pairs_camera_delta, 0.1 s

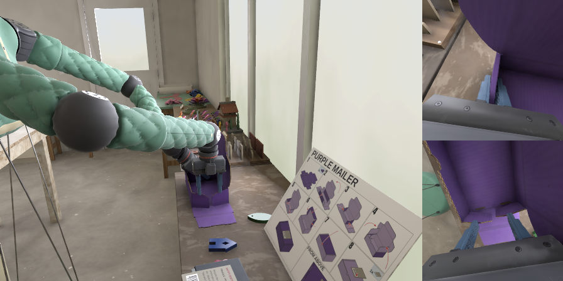R -5 178 1093, 3 96 29, 98 -8 16, 63. L -20 151 1329, 68 63 38, 18 36 -91, 12. Base. Camera 560, -4 -96 -29

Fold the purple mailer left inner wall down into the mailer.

R: position x=+0 y=+1 z=+0 rotation rx=+0.1 ry=+0.1 rz=-0.1 grip=+1 | L: position x=+0 y=+16 z=+4 rotation rx=+2.2 ry=-0.2 rz=-1.4 grip=-2 | base forward=+0 left=+0 turn_left=+0.0
